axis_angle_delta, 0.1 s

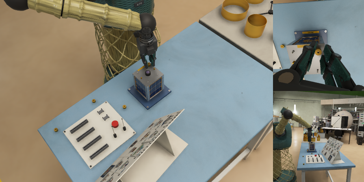R 576 -164 1054, 1 0 -100, 17 99 0, 21. Base. Camera 1339 -562 2056, -53 22 -82, 49 87 -8

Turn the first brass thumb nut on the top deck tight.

position: 0.0 -0.1 -0.2; rotation: 0.00 0.00 1.00 21.5
base: 0.0 0.0 0.0
